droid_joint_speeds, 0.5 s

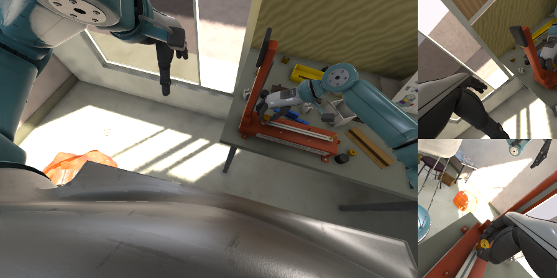R joints 58 37 -61 87 93 -66 -55, 476 -114 885, 0 7 -100, -1 100 7, 17, tips 14 29 125, 24 61 125, 6 62 126. L joints 81 42 -53 142 63 -115 81, 387 158 1107, 0 0 -100, -100 0 0, 96, tips 15 12 123, 21 -106 124, 4 -106 125. Torso joints 326. Base. Camera 121 14 1360, 42 10 -90, 24 -97 0

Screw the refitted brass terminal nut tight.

[-0.63, -0.03, 0.39, 0.85, -1.99, -0.09, 2.58, 0.98, 0.000, 0.000, 0.000, 0.000, 0.000, 0.000, 0.000, 0.000, 0.000, 0.00, 0.00, 0.00, 0.00, 0.00, 0.00, 0.00, 0.00, 0.000, 0.000, 0.000, 0.000, 0.000, 0.000, 0.000, 0.000, 0.000, 0.001, 0.000, 0.000, 0.000]
